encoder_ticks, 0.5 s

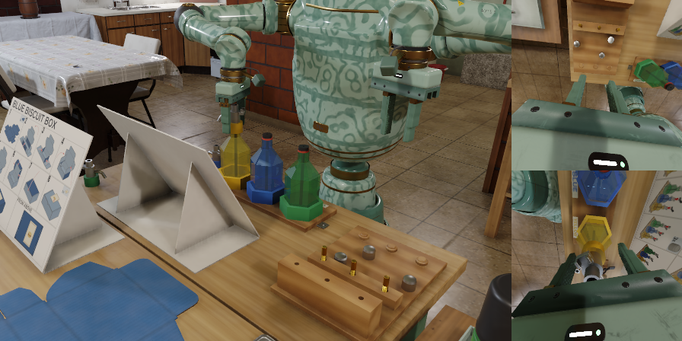R joints 98 30 -97 116 117 -100 1, 404 -85 189, 1 1 -100, 89 45 1, 75. L joints 142 81 -123 116 141 -118 73, 391 410 307, 1 -1 -100, 0 -100 1, 39. Torso joints 315. Base. Camera 1096 867 590, -57 -71 -42, -78 63 1
3163,2385,944,3368,3381,909,2058,75,3666,2966,650,3364,3648,702,2884,39,315,0,0,2048

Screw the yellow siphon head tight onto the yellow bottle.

3162,2385,944,3366,3381,909,2056,42,3665,2965,650,3364,3647,703,2884,39,315,0,0,2048
